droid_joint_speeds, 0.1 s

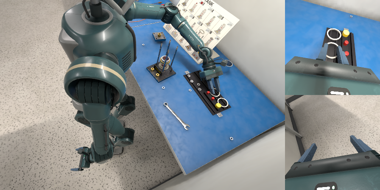R joints 1 24 -114 37 -79 43 -166, -183 -311 478, -82 -1 -57, -1 100 0, 110. L joints 79 26 -98 75 -64 23 -39, 606 -15 927, 35 -75 -56, -91 -42 -2, 30. Torso joints 405. Base. Camera 165 -491 1568, 6 55 -84, 100 2 9

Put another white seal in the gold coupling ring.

[0.00, -0.01, 0.00, -0.01, 0.00, 0.00, -0.01, 0.00, 0.13, 0.08, -0.07, 0.16, -0.04, -0.01, 0.15, 0.71, 0.001, 0.000, 0.000, 0.00]
